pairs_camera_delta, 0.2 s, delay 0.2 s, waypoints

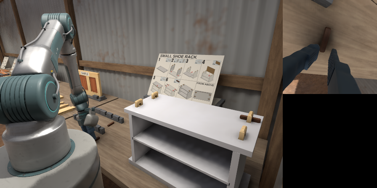R -282 258 952, 27 95 16, 77 -11 -63, 25. Base. Camera 1361, -5 -94 -33

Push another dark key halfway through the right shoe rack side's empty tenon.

position x=-3 y=+9 z=+5 rotation rx=+0.0 ry=+0.3 rz=+0.0 | base forward=+0 left=-1 turn_left=+0.0
